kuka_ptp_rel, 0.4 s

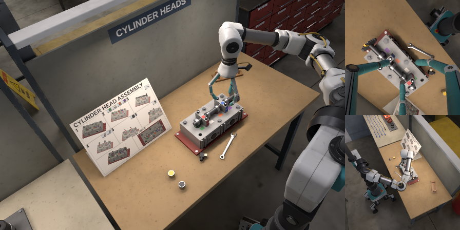R joints 71 57 -59 106 -97 106 127, 473 -245 1073, 2 1 -100, -14 99 1, 74, tips 0 -43 200, 38 22 199, -38 22 199. Torso joints 441. Base. Camera 7 499 1952, 50 -44 -75, -74 -67 -10

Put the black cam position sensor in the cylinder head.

PTP_REL {A1 1.03, A2 -2.28, A3 -0.81, A4 -0.11, A5 1.65, A6 -0.73, A7 -37.07}
GRIP(74.2)
